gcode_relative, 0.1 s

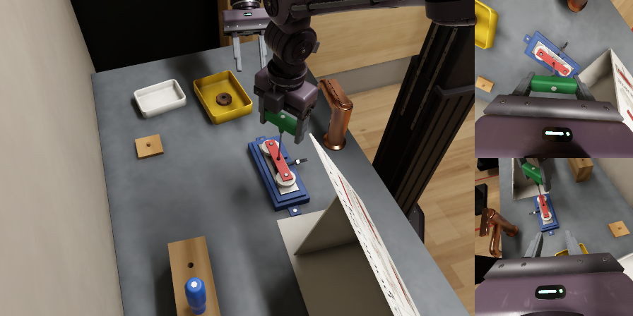R 410 -24 169, 11 75 -66, 99 -14 0, 44. L 398 166 158, 0 0 -100, -58 81 0, 75. Base. Camera 612 705 774, -14 -61 -78, -97 24 -2

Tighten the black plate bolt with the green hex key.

T1 G91 G1 X-0.3 Y0.0 Z0.1
T2 G91 G1 X0.0 Y0.0 Z0.6 A-0.5 B0.2 C10.7 S65.6
